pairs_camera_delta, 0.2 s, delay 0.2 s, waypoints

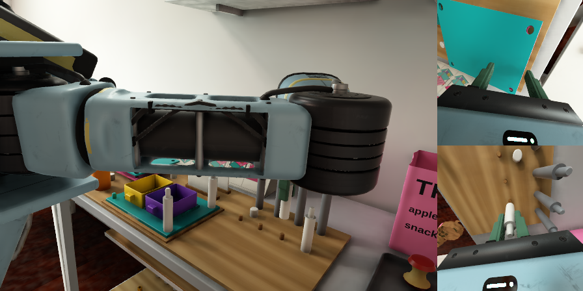R 154 106 660, -3 96 29, 64 -21 74, 21. L -381 -17 1131, 23 97 7, -73 13 67, 66. Base. Camera 417, 5 -96 -29

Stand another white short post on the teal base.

R: position x=-119 y=-58 z=+24 rotation rx=-0.2 ry=+0.0 rz=+0.1 grip=-9 | L: position x=+0 y=+0 z=+0 | base forward=+0 left=+0 turn_left=+0.0
